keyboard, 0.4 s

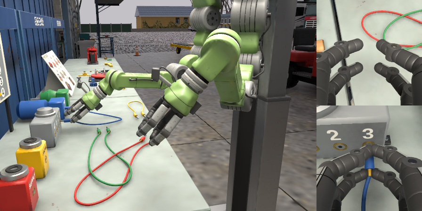R -379 365 1089, -79 60 -15, -19 -1 98, 0, tips 18 -1 145, 18 8 147, -18 9 145, -18 -9 145. L -25 243 596, -64 77 2, 3 0 100, 16, tips 18 16 147, 18 -16 147, -18 -16 146, -18 16 147. Base. Camera 427, 0 28 96, 100 1 0

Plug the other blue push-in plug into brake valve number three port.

R> a11 r1 s2 k2 j7
